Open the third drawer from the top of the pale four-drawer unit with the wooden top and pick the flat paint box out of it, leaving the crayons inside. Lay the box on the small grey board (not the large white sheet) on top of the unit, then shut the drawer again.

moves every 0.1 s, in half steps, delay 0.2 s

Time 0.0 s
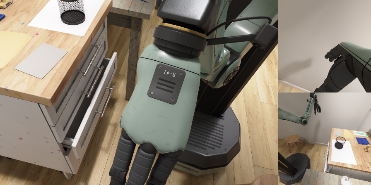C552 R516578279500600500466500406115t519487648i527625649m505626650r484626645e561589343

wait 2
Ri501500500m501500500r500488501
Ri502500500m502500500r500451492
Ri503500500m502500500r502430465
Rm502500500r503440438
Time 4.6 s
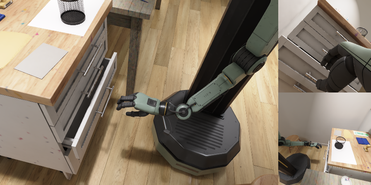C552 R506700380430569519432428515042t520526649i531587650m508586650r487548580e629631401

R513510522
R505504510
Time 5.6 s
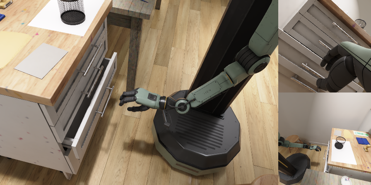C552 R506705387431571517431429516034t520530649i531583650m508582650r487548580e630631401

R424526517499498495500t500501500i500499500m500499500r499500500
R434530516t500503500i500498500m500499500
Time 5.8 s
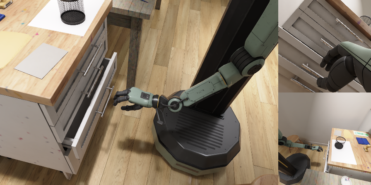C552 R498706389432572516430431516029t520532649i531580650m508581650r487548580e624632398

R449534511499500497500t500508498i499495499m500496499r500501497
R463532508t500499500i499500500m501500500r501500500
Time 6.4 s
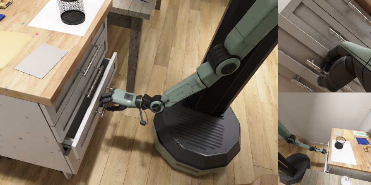C552 R482716393434574514428433516025t520535648i530579650m509579649r487548579e597628393

hold
Ri500499500
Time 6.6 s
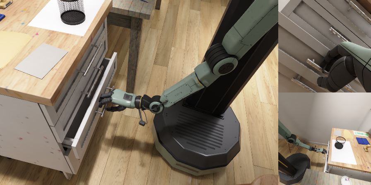C552 R482717393434574514428433516027t520533648i531579650m508579650r487548580e594627393

Rt500503500i500496500m500496500
Rt500504500i500495500m500495500
Ri500494500m500495500
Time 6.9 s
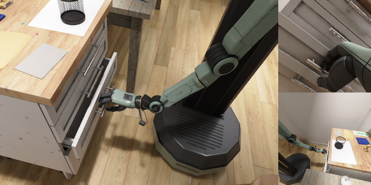C552 R482717393434574514428433516027t520533648i531579650m508579650r487548580e594627393

Rt500503500i500494500m500495500
Rt500503500i500494500m500495500
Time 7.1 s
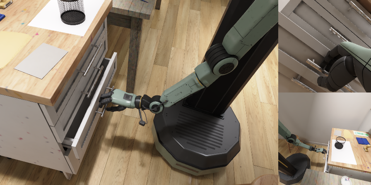C552 R482717393434574514428433516022t520535648i531576650m508576650r487548580e594627393

Ri500494500m500495500
Rt500503501i500494500m500495500
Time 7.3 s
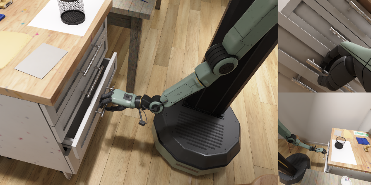C552 R482717393434574514428433516017t520537648i531573650m508574650r487548580e594627393

Rt500503501i500494500m500495500
Rt500504500i500498500m500495500
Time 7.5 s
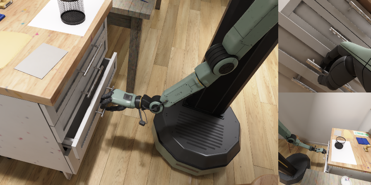C552 R482717393434574514428433516012t520539648i531569650m508570650r487548580e594627393

Rt500506500i499499499m500494500
Rt499506500m500500499
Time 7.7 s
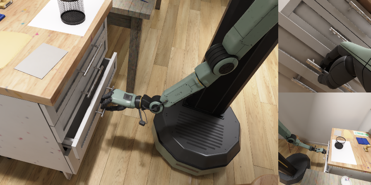C552 R481717393434574514428433516008t520540649i531567651m508567650r487548580e594627393

Rt499506500m500501499
Rt500506498i499495499m500495498
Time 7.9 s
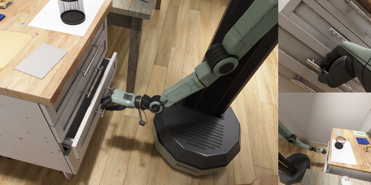C552 R481717393434574514428433516003t520543649i531566651m508565651r487548580e594627393

Rt502515494i498489497m499489496r499500497
Rt503524489i497485494m499484493r500500496
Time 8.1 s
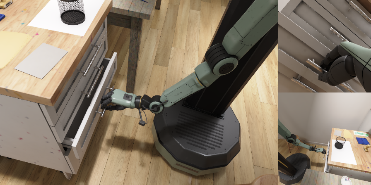C552 R482717393434574514428433516002t519546650i531567650m508566650r487548580e594627393

Rt503526488i497486494
Rt503526489i497486495r500500496
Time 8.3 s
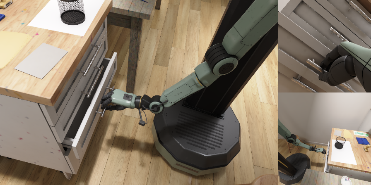C552 R482717393434574514428433516000t520546649i530564650m508563650r487548578e594627393

Rt503526489
Rr500500497
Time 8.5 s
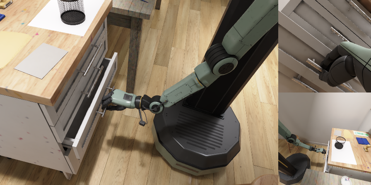C552 R482717393435574514428433516000t520547648i530563649m510561649r487548576e594627393

R498492499r500501497
hold
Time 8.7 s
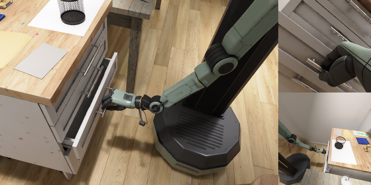C552 R482717393434574514428433516000t520547648i530563650m510561649r487548573e594627393

Rr500501497
hold
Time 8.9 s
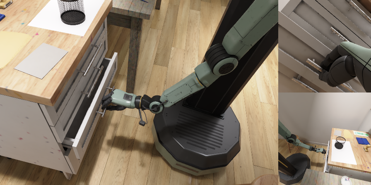C552 R482717393435574514427433516000t520547648i530563650m510560649r487549572e594627393

Rr500501497
R503494499
R513494498
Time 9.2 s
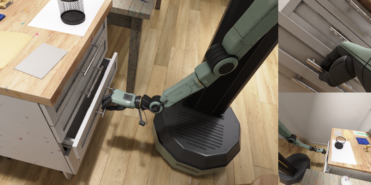C552 R482717393435574514428433516000t520546648i530562650m510560649r487550569e594627393

R526494495r500502499
R547494491501500503500
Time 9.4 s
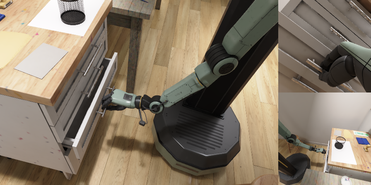C552 R482717393434574514428433516000t520546648i530563650m510560649r487550568e594627393

R565494486501500505500
R583494483501500505500
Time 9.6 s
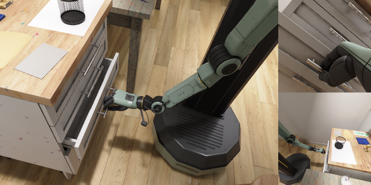C552 R486717392434574515428432516000t520547648i530563650m510560649r487552567e601629394

R594494480501498505500
R600494479500498507500
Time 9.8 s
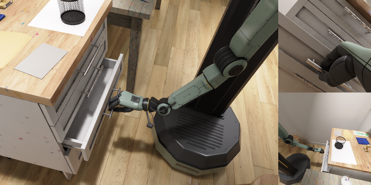C552 R492717390433573515429431516000t520546648i530563650m510560649r487552567e604630394

R601494480500500507500
R597496479502500508500
